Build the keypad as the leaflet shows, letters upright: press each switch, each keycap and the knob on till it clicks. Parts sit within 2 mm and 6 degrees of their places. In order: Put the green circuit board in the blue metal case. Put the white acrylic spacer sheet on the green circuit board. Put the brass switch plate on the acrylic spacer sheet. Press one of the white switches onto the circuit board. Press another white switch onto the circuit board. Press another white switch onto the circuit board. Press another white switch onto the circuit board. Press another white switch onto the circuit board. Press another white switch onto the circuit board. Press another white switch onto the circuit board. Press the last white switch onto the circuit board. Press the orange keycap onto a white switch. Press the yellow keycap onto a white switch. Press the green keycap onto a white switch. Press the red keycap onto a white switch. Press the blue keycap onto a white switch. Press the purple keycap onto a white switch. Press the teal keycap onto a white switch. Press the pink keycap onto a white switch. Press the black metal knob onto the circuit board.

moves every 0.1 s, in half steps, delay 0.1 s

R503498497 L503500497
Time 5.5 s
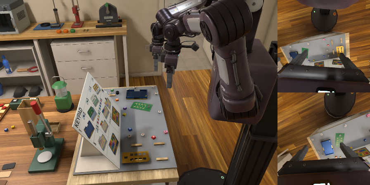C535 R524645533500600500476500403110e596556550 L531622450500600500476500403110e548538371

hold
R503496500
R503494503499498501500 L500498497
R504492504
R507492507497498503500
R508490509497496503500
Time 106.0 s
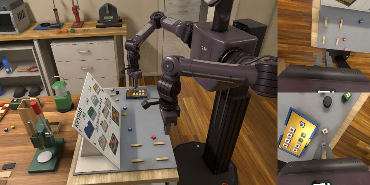C535 R489697558500600500441500581010e532601611 L524658408500600500491500600009e587576373

hold
hold
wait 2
R501482499
R503466494500496500500
R507458485500478500500
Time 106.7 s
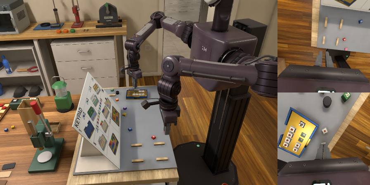C535 R488695558500600500440500580003e532600612 L524658408500600500491500600009e587576373

R510458470500456500500
R510464459500438500500
R513476451501428499500e466476471
R512486449500428500500e466476469
R512494455500434500500e469484471
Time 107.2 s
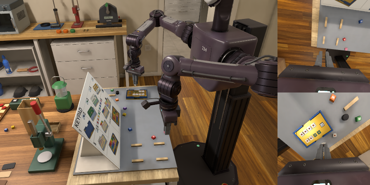C535 R491686547500600500408500540003e527595607 L524658408500600500491500600009e588577373

R512502466500448500500e475490477
R509506475500464500500e479496481
R506506486499480501500e489498489
R503506494499492501500
hold
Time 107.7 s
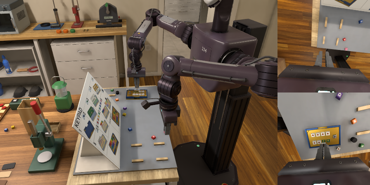C535 R493687540500600500400500504003e523594603 L524658408500600500492500600009e588577373

hold
R501498501500500500500
hold
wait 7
R501510499
R501520499
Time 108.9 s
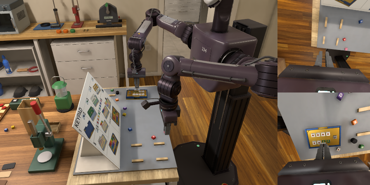C535 R493688540500600500400500503003e522594603 L524658408500600500492500600009e588577373

R500520500
R500518500
R503514500
R503510500
R503510500
